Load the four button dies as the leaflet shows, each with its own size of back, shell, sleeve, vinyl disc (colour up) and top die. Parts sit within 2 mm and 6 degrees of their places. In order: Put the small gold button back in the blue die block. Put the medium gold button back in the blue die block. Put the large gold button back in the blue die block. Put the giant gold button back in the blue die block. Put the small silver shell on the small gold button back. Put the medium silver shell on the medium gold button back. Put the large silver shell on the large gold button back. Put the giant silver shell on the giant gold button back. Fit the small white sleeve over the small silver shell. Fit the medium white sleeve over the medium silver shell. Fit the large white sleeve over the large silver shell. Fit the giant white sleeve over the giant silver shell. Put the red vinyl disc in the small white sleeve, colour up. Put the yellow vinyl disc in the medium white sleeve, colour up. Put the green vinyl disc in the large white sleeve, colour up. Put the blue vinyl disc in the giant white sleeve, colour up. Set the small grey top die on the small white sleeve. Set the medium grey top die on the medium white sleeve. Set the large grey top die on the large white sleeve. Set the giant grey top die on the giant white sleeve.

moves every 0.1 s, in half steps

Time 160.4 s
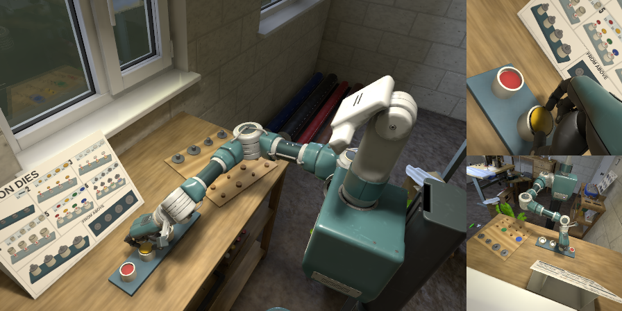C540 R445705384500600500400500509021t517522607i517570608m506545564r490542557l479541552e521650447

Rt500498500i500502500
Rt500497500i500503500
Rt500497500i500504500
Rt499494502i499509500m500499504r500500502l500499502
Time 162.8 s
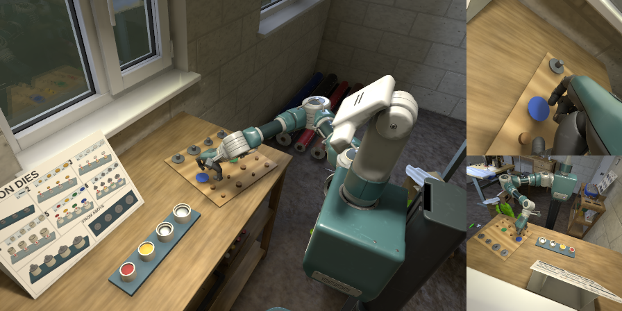C540 R488699458500600500427500568032t516515607i516579608m506544574r490540566l479539559e580642481

R560500603502530500500
R560502603502530499500
R560502601500530498500
R560506601500526500500
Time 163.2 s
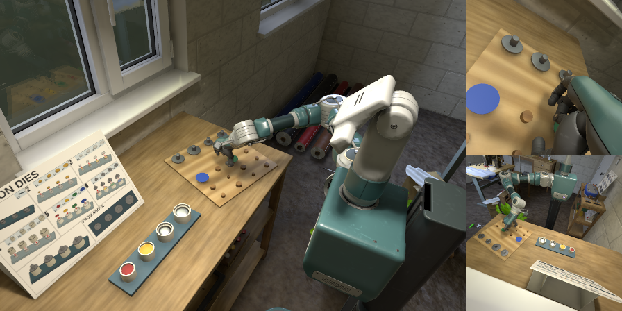C540 R502699482500600500445500583032t516515607i516579608m506544574r490540566l479539559e595639481

R557512596500520500500
R547520577502514499500
R533524553502510499500
R517520525
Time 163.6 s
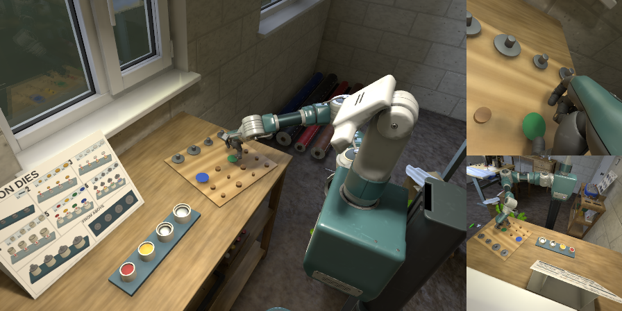C540 R511704497500600500453500588032t516515607i516579608m506544574r490540566l479539559e604638480

hold
hold
hold
hold
R504514499
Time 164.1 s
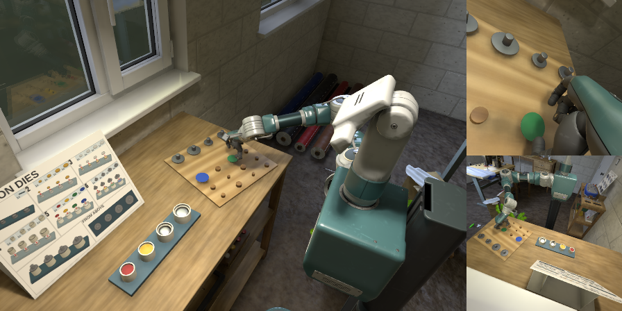C540 R511704497500600500453500588032t516515607i516579608m506544574r490540566l479539559e604638479

R506528499
R505534497
R503530497500500502500
R501524496
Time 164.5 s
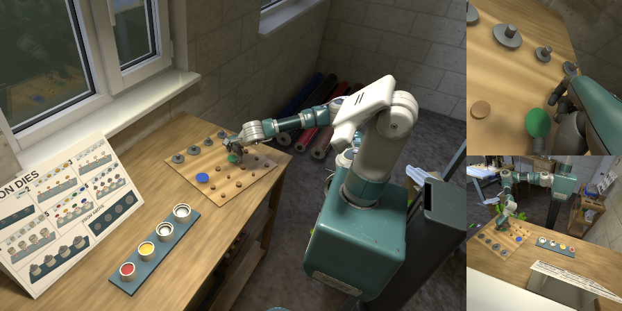C540 R511710498500600500453500588032t516515607i516579608m506544574r490540566l479539559e604640479

R501516496
R500508498
R500502498
hold
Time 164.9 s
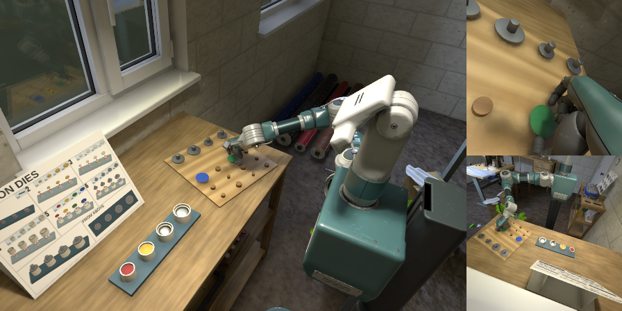C540 R511713498500600500453500588032t516515607i516579608m506544574r490540566l479539559e603640479

Rt500503499i500496500
Rt501506499i501494500
R501500496
Rt501505500i501495500
Rt499499500i500499500
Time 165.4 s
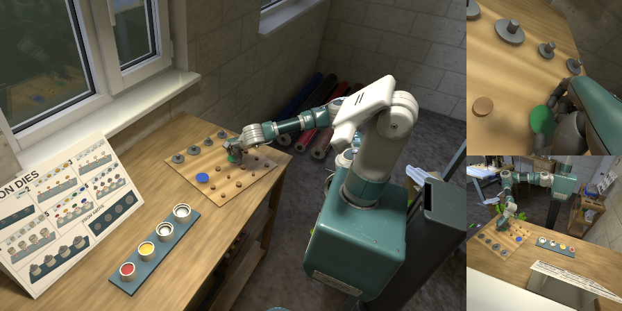C540 R511713497499600500453500588025t517519606i516575608m506544574r490540566l479539559e603640479

R500500498t499501500i500497499m500500499r500500499l500500499
Rt500503499i501496498m500500497r500500497l501500497
hold
Rt501504499i501496499m500500497r500500497
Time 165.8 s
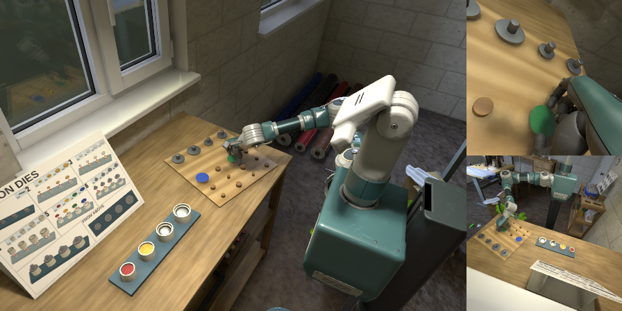C540 R511713498499600500453500588025t516519606i517574607m506544571r490540563l479539557e603640479

Rm500500497r500500497l500500498
Rm500500497l500500498
Rm500500497r500500497l500500498
Rm500500497l501501498
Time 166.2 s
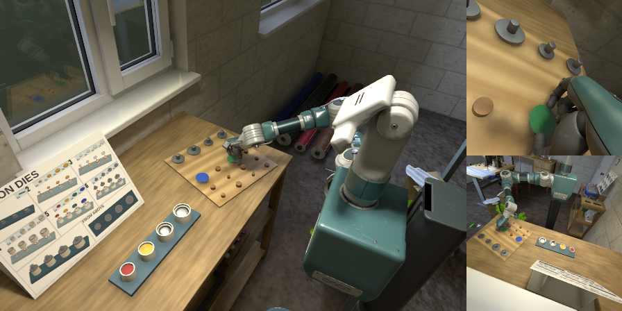C540 R511713498499600500453500588025t517519606i517574607m506544568r490540561l479539555e603640479

hold
Rm500500497r500501498l500501498
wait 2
R499476494500498500500r500502499
R494454484
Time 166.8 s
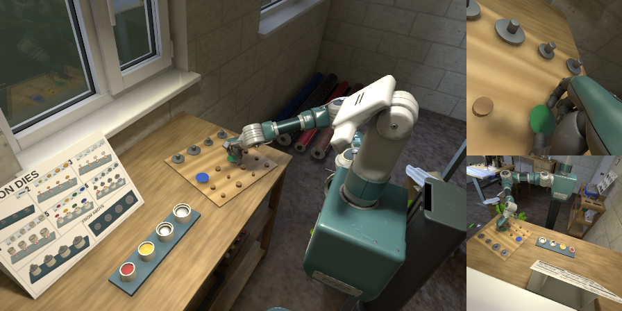C540 R511713497500600500453500588025t517519606i517574607m506544564r490541558l478541552e604640479

R477438460500492500500e489482504
R461442431500486500500e472486506
R449456412500480500500e459496507
R447474403500476500500e453510505
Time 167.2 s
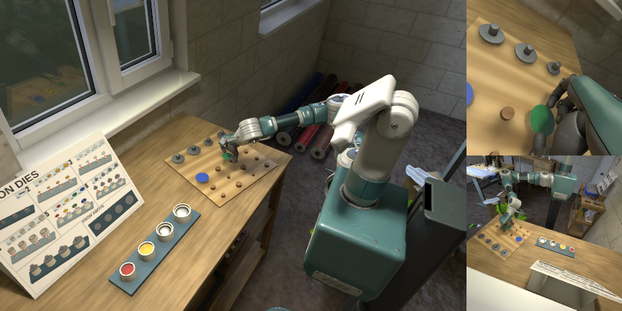C540 R506702488499600500447500585025t517520606i517574607m506544564r490542557l478541552e599638480

R444484398500472500500e445510505
R444490398500472500500e439510504
R442494398500472500500
R444498398498472500500
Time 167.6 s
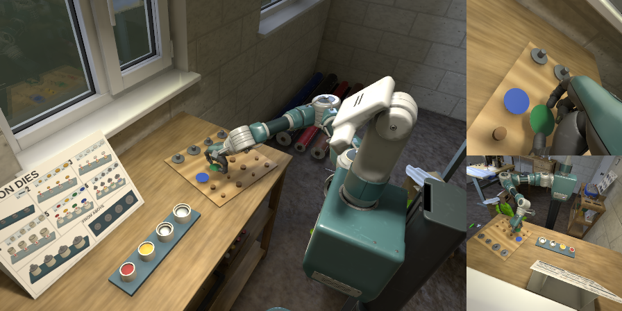C540 R493699466500600500430500572025t517520606i517574607m506544564r490542557l478541552e586640481

R444500396498470500500
R446498397500472500500
R444498398500472502500
R444498398500472502500
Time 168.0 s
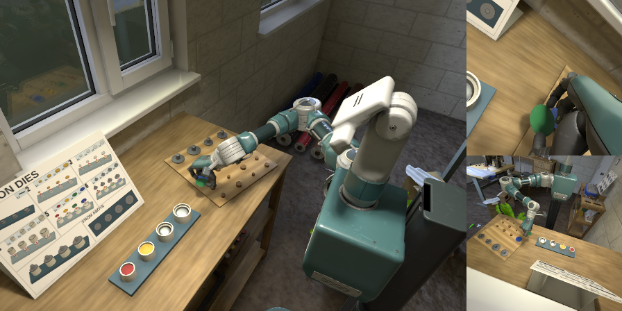C540 R483699448500600500419500558025t517520606i517574607m506544564r490542557l478541552e570643479

R444500398500470500500
R444498398500470500500
R444498398500472502500
R446498399500474502500
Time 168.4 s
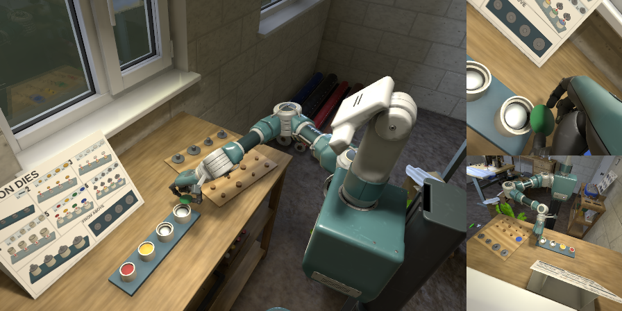C540 R470699425500600500407500538025t517520606i517574607m506544564r490542557l478541552e553645473

R446500399500476500500
R447498401500478500500
R456498418500484502500
R467498439500490502500
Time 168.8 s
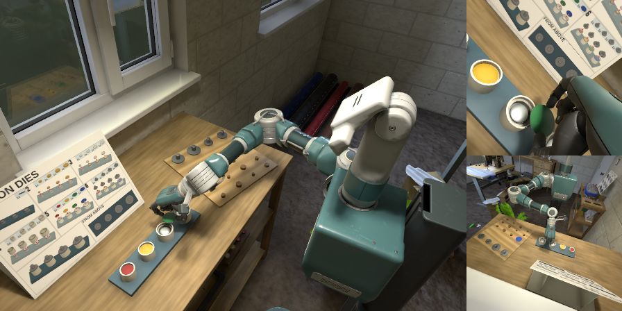C540 R460699407501600500403501524025t517520606i517574607m506544564r490542557l478541552e537647464

R484500465
hold
hold
hold
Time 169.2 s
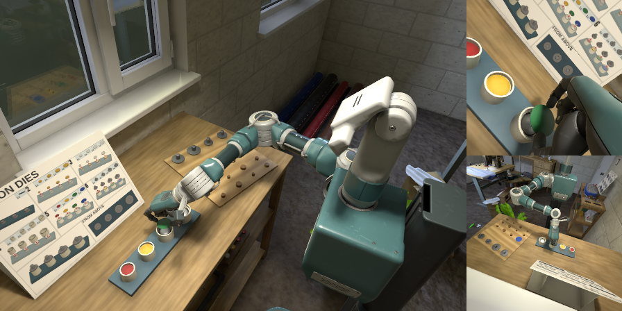C540 R457699402500600500402500522025t517520606i517574607m506544564r490542557l478541552e534647461

R500512498
R499526496
R499530496
R500522498
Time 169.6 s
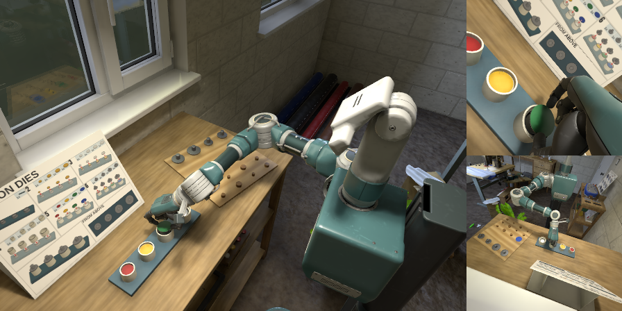C540 R457703402500600500402500522025t517520606i517574607m506544564r490542557l478541552e534649461

R500514498
R500510498
hold
hold
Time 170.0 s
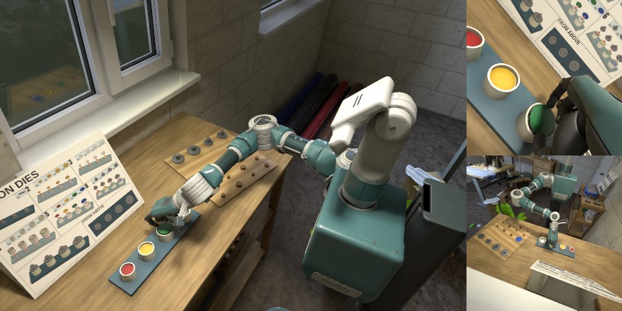C540 R456705402500600500402500522025t517520606i517574607m506544564r490542557l478541552e534650460

hold
Rt500502500i500498500
R501498496t500499500i500499500
Rt499499500i500501500
Rt498498500i500502500
Rt498498501i500503500
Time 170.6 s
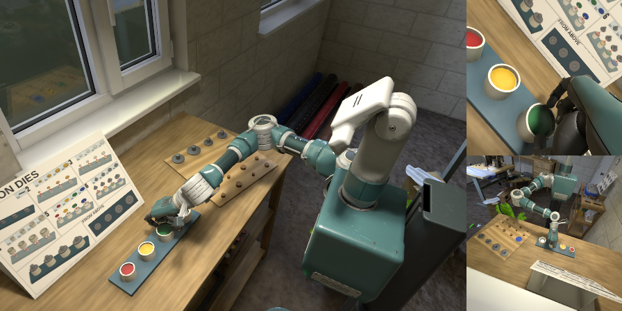C540 R456705401500600500402500522026t516518606i517574607m506544564r490542557l478541552e534650460

Rt500497501i499504501m500499503r500500502l500500502
Rm500499504r500499504l500499503
Rm500500505l500499503
R502496500t501499501i500501500
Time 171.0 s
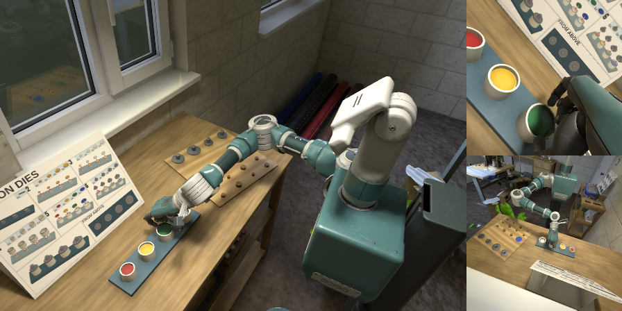C540 R456705402500600500402500522030t516516607i516578608m506543569r490541561l478540555e534650460

R507484514t500496504i499503503m500500503r500500502l500500502
R513470532m500500503r500500502l501499502
R525470566500502500500m500500504r500500502l501499503
R536480591500504500500i500500501r500500502
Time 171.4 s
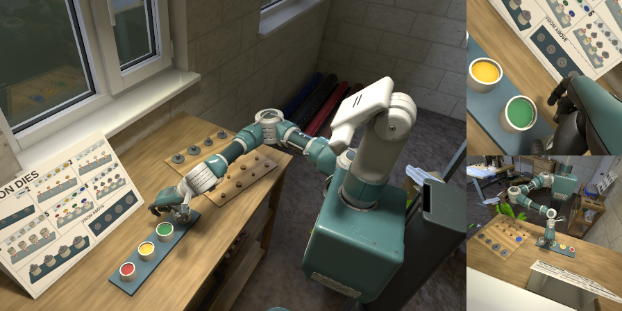C540 R460700411500600500403500523036t516512611i515581611m506543573r490541563l479539558e539647465

R542490609r500500502
R542494609500504498500m500500501l500500501
R543498611500504498500r500499501
R542498609500504498500r500499501
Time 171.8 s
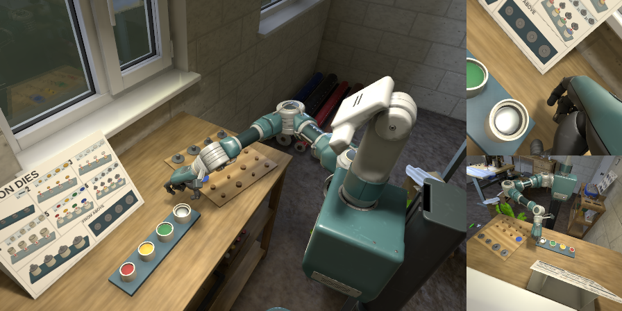C540 R469699434500600499403500525035t516512611i515581612m506543574r490541565l479539559e558644475

R543502611502504500500t499500500
R542502609502506500500r500500501
R544506609e579484515
R541508604500504498500e571484511
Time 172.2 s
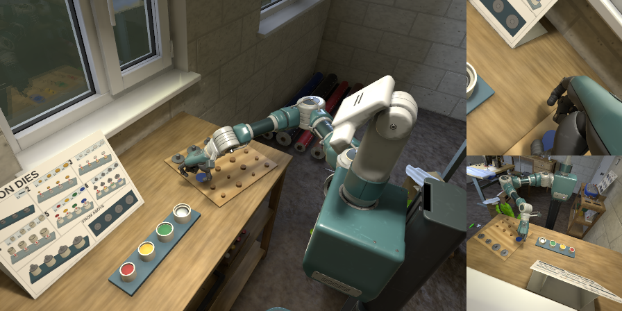C540 R477700456500600500404500528035t515512611i515581612m506543574r490540566l479539559e575641480

R533516586500504500500e554488507
R525522559e536500502
R513514532
hold
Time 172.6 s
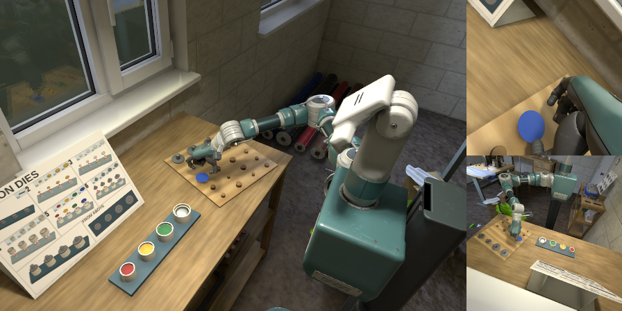C540 R481703468500600499404500530035t515512611i515581612m506543574r490540566l479539559e584640481

hold
hold
hold
R501516496
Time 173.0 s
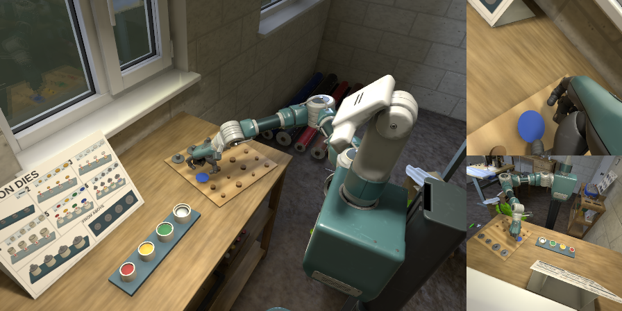C540 R481703468500600500404500530035t515512611i515581612m506543574r490540566l479539559e584640481

R500532498
R502538499
R502532499502502500500
R503526497
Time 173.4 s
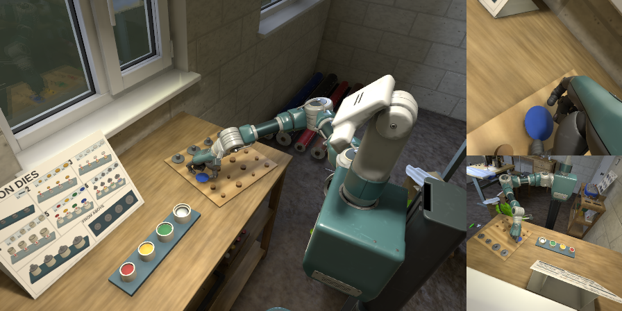C540 R481710468500600500405500530035t515512611i515581612m506543574r490540566l479539559e583643481

R501518496
R500508498
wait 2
Rt501503496i501498496
Rt501505495i501495496
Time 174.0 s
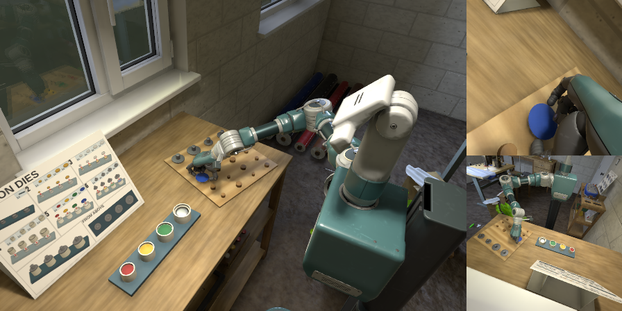C540 R481712468500600500405500531035t515512611i515581612m506543574r490540566l479539559e583644480

hold
Rt501505498i501496499
Rt501505500i501495500
Rt500502500i500497499r500500499
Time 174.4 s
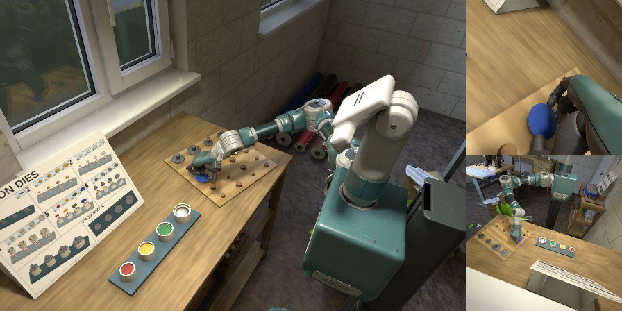C540 R481712468500600500405500530028t516517607i516577608m506543574r490540566l479539559e583644480

Rt499504499i500495498m500500497r500500497l501501498
hold
Rt500504499m500500497r500500497l501500497
Rm500500497r500500497l500500498
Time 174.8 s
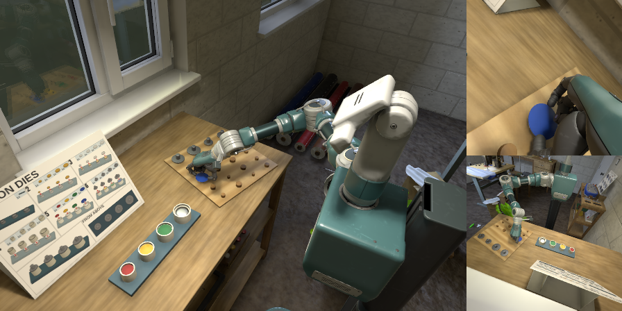C540 R481712468500600500405500530028t516517607i516577608m506544571r490540563l479539557e583644480

R501500496
Rm500500497r500500497l500500498
hold
Rm500500497r500501497l500501498
R500500498
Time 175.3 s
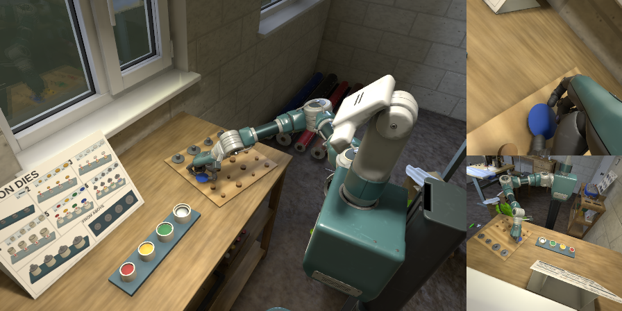C540 R481712468500600500405500530028t516517607i516577608m506544567r490541559l479540554e583644480

hold
Rm500501498r499501499l500501499
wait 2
R499478494
R497454487
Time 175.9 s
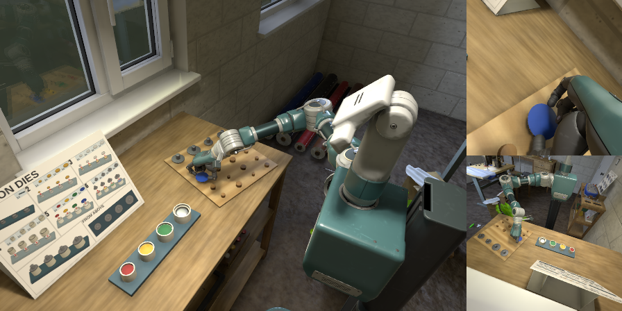C540 R481711468500600500405500530029t517517607i516577608m506545564r490542558l478541553e583643480

R489436460
R481438432
R475454408
R471474398500498498500
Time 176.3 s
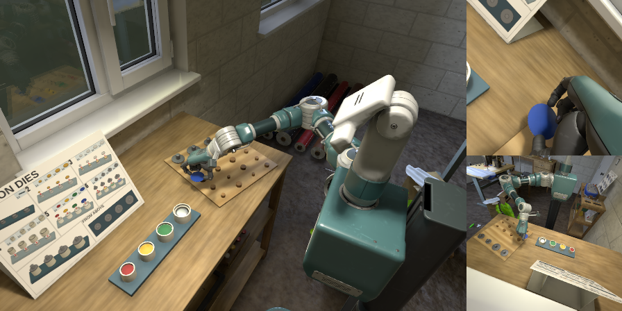C540 R477700453500600500405500530029t517517607i516577608m506545564r490542558l478541553e578641480

R470488392e431504490
R471494390e424506484
R473498391e419510477
R474500395498500500500
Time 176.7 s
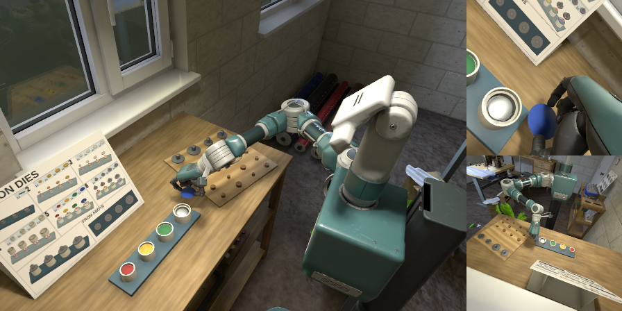C540 R471699432501600501404501530029t517517607i516577608m506545564r490542558l478541553e562643477

R478500412
R483498434
R492498463
R497498485
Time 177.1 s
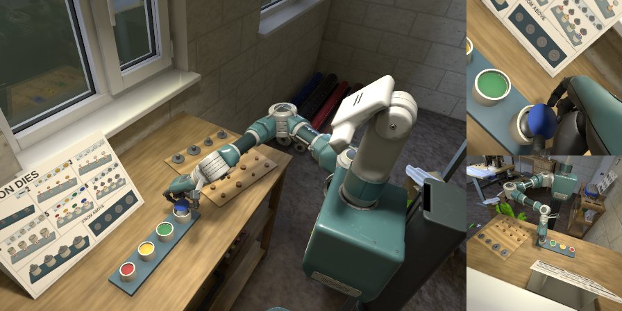C540 R468699421501600500405501530029t517517607i516577608m506545564r490542558l478541553e551645472

R501500496t499504499i501495499
hold
R500502498
R499512498
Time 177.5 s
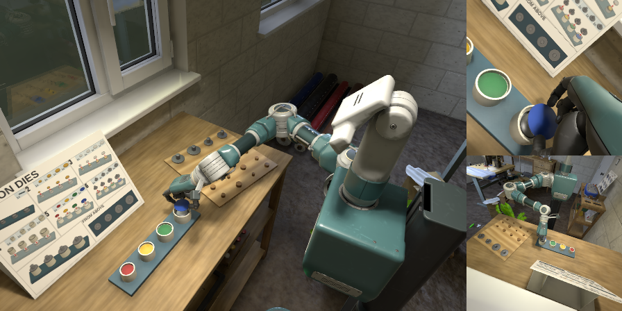C540 R468699421501600500404501530029t516517607i516577608m506545564r490542558l478541553e551645472

R499524496
R499528496
R500524498
R500516498
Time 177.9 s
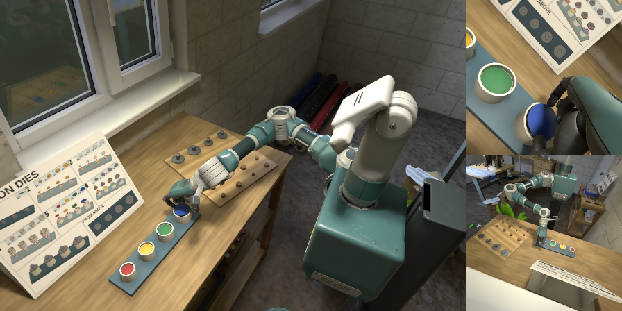C540 R468704421501600500404501529029t516517607i516577608m506545564r490542558l478541553e550647471

R500510498
hold
hold
R503500497t499503499i500497500
R503496497t500501500i500499500
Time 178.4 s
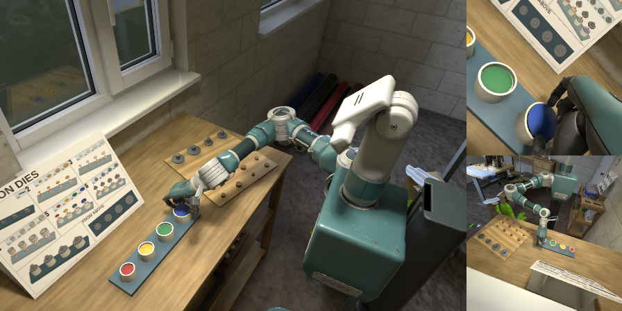C540 R468705421501600500404501530029t516517607i516577607m506545564r490542558l478541553e551648471

Rt500499500i500501500
Rt500498500
Rt500497501i500502502
R502496499t499497503i499503503m500499504r500499503l500500502
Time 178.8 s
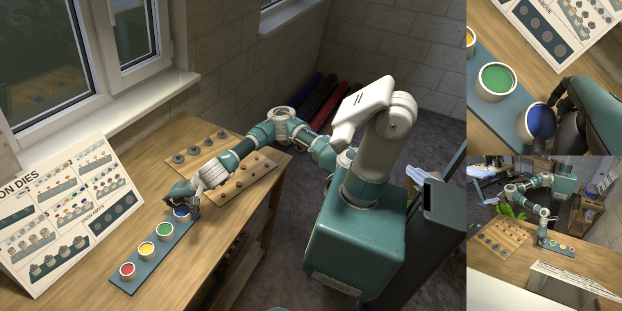C540 R468704420501600500404501529031t516516607i516578608m506545564r490542558l478541553e551648471

R500488498t499498502m500500506r500499504
R500478498m500500506r500499504
R500472498m500500504r500499504l500500502
R500472498m500499503l501498503
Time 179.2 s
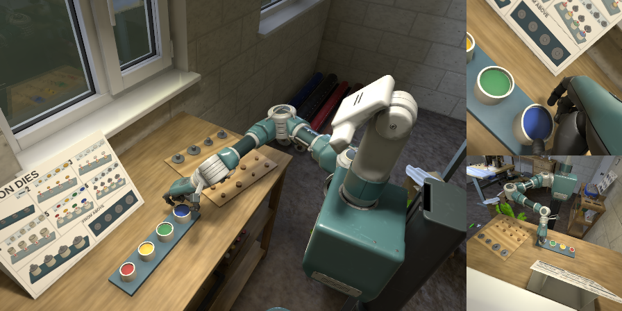C540 R468701420501600500404501530034t515513609i515580611m506544571r490540562l478541555e551646472

Rm500499503l501498503
Rm500500502r500500502l501499503
R500498498
Rm500500501r500500502
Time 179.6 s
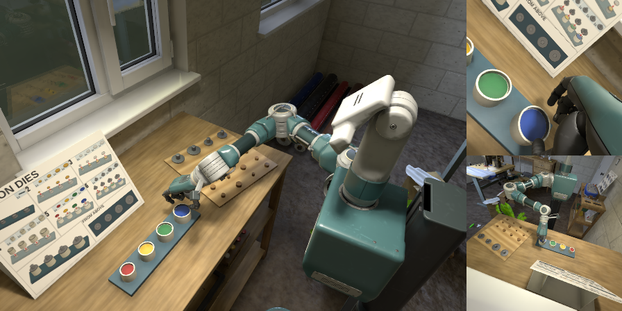C540 R468699420501600500404501529034t515513609i515580611m506543574r490540565l479539559e550645472

Rl500500501
Rt501498503i499503504
Rt504492510i499511511
Rt500484514i499519513
Rt500479510i501518509
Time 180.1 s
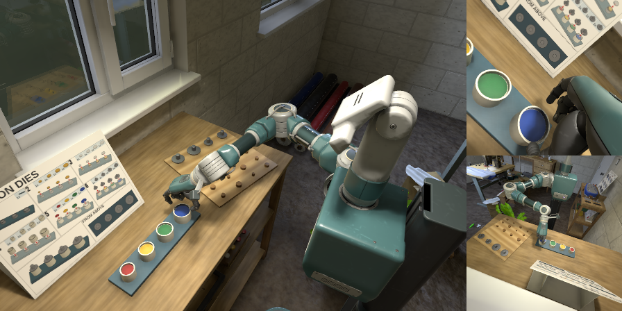C540 R468699421501600500404501529048t517505619i514593622m506543574r490540566l479539560e551645472

Rt498483504i501513502
Rt500492500
Rt499496499
hold
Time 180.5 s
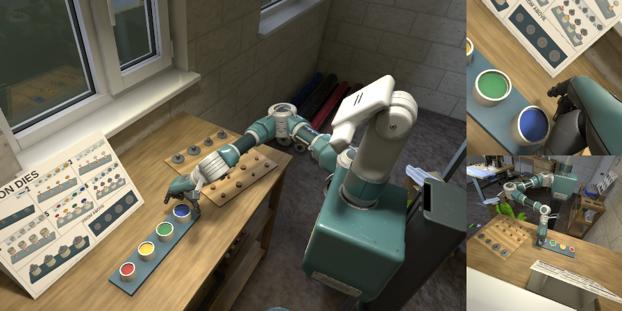C540 R468699421501600500404501529071t516489623i515606624m506543574r490540566l479539560e551645472

R502498499t499506501i500497501
R504486509t500513502i500492502
R506476528t500516501i500489501
R509476558500502502500t500513500i500488501
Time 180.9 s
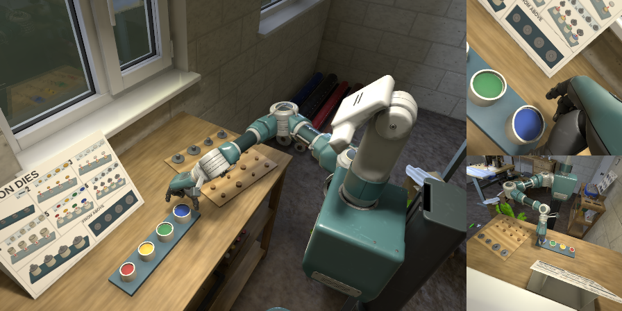C540 R468697422501600500404501529060t515497625i515600625m506543574r490540566l479539560e553644473

R515484584500504500500t500510500i500489500
R517490601502508500500t500511500i500488500
R516494605502508500500t500514500i500489500
R517498603500508500500t500513500i500489500
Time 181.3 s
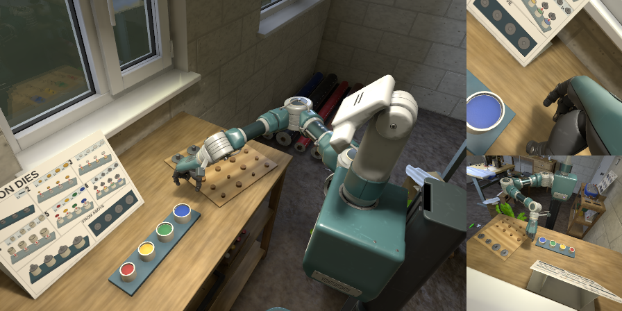C540 R471694440500600500406500533037t515512625i515585625m506543574r490540566l479539560e565641478

R519498603500508500500t500510500i500488500
R518498605502510500500t500503500
R518498605502510500500t500502499m500500499r500500499l500500499
R516498605502510500500t500499500m500501500r500501500l501500500
